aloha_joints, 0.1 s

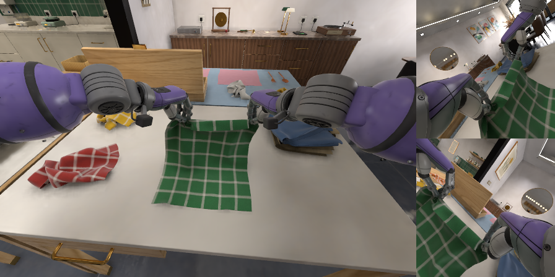R joints 116 51 -85 119 40 -57 60, 581 -98 982, 33 9 -94, 88 34 34, 0, tips 15 46 121, 16 59 125, 4 54 123, -13 53 122. L joints 122 57 -93 115 55 -38 38, 577 107 982, 32 -15 -94, -75 57 -35, 0, tips 17 -46 122, 22 -59 126, 4 -55 125, -13 -51 122. Torso joints 373. Base. Head 4 42. Camera 185 6 1259, 74 5 -67, 7 -100 0
[2.129, 0.992, -1.623, 2.008, 0.968, -0.671, 0.659, 0.00, 0.017, -0.046, 0.122, 0.022, -0.059, 0.126, 0.004, -0.055, 0.125, -0.013, -0.051, 0.122, 2.021, 0.898, -1.492, 2.073, 0.699, -1.000, 1.045, 0.00, 0.015, 0.046, 0.121, 0.016, 0.059, 0.125, 0.004, 0.054, 0.123, -0.013, 0.053, 0.122, 0.373, 0.000, 0.000, 0.000, 0.071, 0.732]

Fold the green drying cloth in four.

[2.132, 0.996, -1.623, 2.011, 0.970, -0.675, 0.657, 0.00, 0.020, -0.074, 0.106, 0.020, -0.036, 0.115, 0.005, -0.046, 0.120, -0.013, -0.051, 0.122, 2.023, 0.903, -1.491, 2.076, 0.702, -1.001, 1.042, 0.00, 0.019, 0.073, 0.105, 0.019, 0.037, 0.116, 0.004, 0.048, 0.120, -0.013, 0.054, 0.122, 0.373, 0.000, 0.000, 0.000, 0.071, 0.733]
